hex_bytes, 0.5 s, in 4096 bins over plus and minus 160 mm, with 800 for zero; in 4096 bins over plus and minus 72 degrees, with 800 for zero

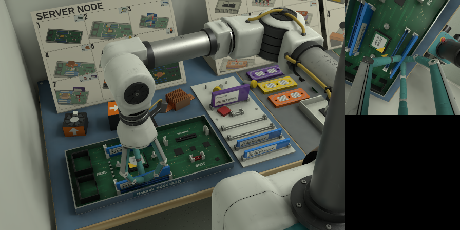R -85 689 558, 0 100 5, 34 5 -94, 1, tips 0 -8 198, 4 5 197, -4 5 197. Camera 1575, -1 66 75, 100 2 0

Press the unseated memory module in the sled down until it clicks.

8028087E3800800800EBA8007C880F83C82882A7BF83582D
